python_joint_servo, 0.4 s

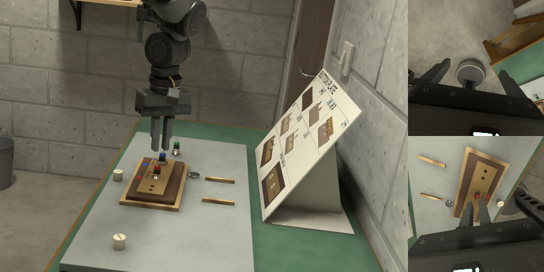R joints 61 87 -99 112 -55 -15 -148, 279 -549 120, 0 0 -100, -98 21 0, 13. L joints 63 -14 5 30 -73 -101 83, 651 54 220, 0 0 -100, 0 -100 0, 110. Torso joints 944. Base. Camera -313 -1330 498, 64 69 -34, 76 -64 11
right.servo_j([1.064, 1.524, -1.728, 1.959, -0.952, -0.258, -2.576])
right.gripper.move(0.013)
left.servo_j([1.104, -0.240, 0.091, 0.519, -1.280, -1.769, 1.449])
left.gripper.move(0.110)
torso.move(0.944)
base.move(0.000, 0.000, 0.000)

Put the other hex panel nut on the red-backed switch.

right.servo_j([1.132, 1.459, -1.752, 1.884, -0.988, -0.222, -2.107])
right.gripper.move(0.032)
left.servo_j([1.102, -0.240, 0.092, 0.521, -1.281, -1.769, 1.450])
